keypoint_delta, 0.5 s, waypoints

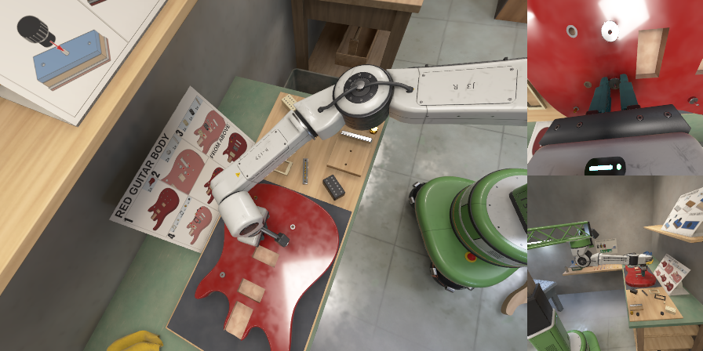R -145 753 121, 0 100 0, -31 0 -95, 20. Base. Camera 1678, -17 92 36, 98 18 0

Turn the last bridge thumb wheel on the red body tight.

R499500500523501465482501533 B500500500
